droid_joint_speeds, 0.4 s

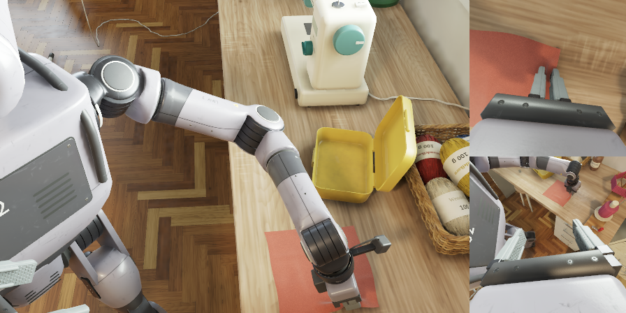R joints 71 33 -30 122 -76 89 -8, 334 -63 360, 4 78 -63, 99 4 11, 94. L joints 53 45 -58 85 -137 88 79, 539 365 17, 25 27 -93, 73 -69 0, 14. Torso joints 337. Camera 686 -136 877, -47 53 -71, 75 66 0

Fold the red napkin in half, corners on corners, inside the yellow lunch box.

[0.00, 0.00, 0.00, 0.00, 0.00, 0.00, 0.00, 0.00, 0.00, 0.00, 0.00, 0.00, 0.01, 0.00, 0.00, 0.90, 0.000]
